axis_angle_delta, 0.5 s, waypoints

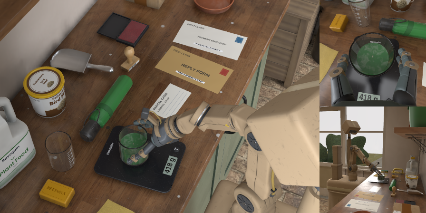R 405 -23 85, 73 22 -64, 29 -96 0, 105, tips 0 -60 122, 10 60 123, -10 59 123. Camera -20 675 1245, 28 -56 -78, -90 -44 -1

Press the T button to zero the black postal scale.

position: -0.7 -0.2 0.1; gripper: 10.6; thumb: 0.0 -0.1 0.0; index: 0.0 0.0 0.0; middle: 0.0 0.0 0.0
